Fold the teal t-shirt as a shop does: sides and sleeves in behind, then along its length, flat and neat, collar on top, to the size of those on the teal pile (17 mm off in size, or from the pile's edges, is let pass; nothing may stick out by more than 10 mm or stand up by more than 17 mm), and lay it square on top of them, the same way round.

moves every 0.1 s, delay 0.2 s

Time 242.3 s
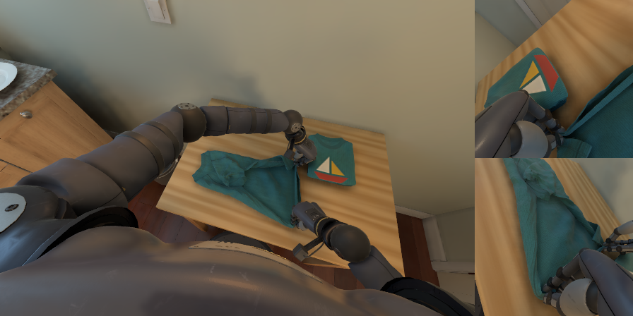C560 R545653277503599491467510594000t516541625i522553627m503546625r487547621l472549610e598605193 L556654334490599503404489525000t515457624i522448626m503454624r487453622l472451609e465581322

R502492503505497502500
R503491504506497502500
R503491505506496503500
R503491507507496503500
R504491509507496503500
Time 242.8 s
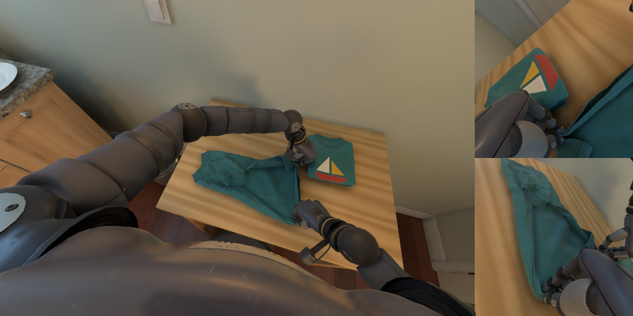C560 R546649278500600498463502593000t515541625i522553627m503546625r487547621l472549610e602600192 L556654334490599503404489525000t515457624i522448626m503454624r487453622l472451609e465581322

R505490510505497502500 L500500500
R506490512503499501500
R506490515
R506492517501500500500
R506493518
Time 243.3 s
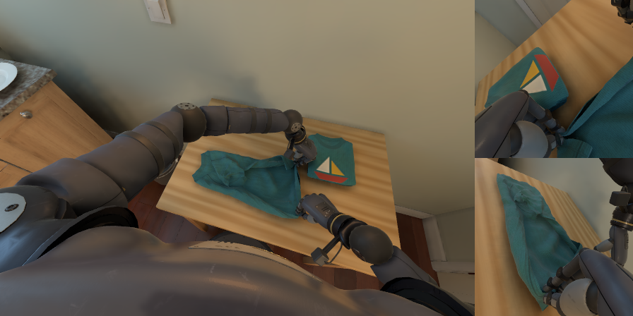C560 R548644284496600508458491590000t515541625i522553627m503546625r487547621l472549610e608595194 L556654334490599503404489525000t515457624i522448626m503454624r487453622l472451609e465581323

R505495517
R505499517497503500500
R505502517494507498500
R504504517493508497500
R503506517492508497500
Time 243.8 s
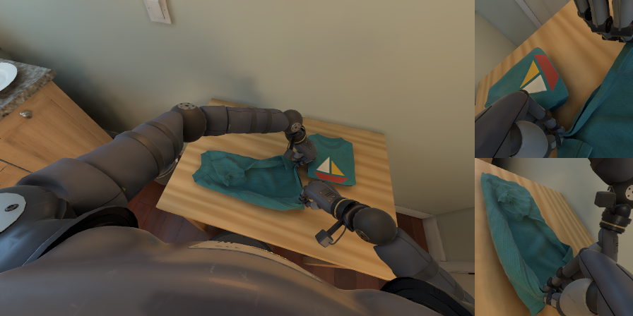C560 R551642293496600507459492591000t515541625i522553626m503546625r487547621l472549610e610598202 L556654334490599503404489525000t515457624i522448626m503454624r487453622l472451609e465581323

R503506516492508498500
R503507514493508498500
R502507512493508497500
R501507510493507497500
R501507509494507498500
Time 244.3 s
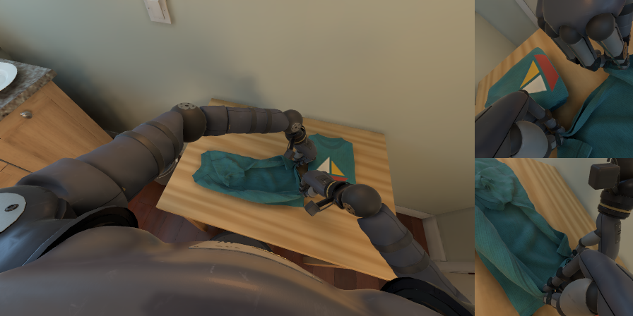C560 R553645301501600494473506596000t515541625i522553627m503546625r487547621l472549610e603609215 L556654334490599503404489525000t515457624i522448626m503454624r487453622l472451609e465581322

R502508508494506499500
R502508507494506499500
R501507506494506499500
R500507505495505499500
R500506504496504499500
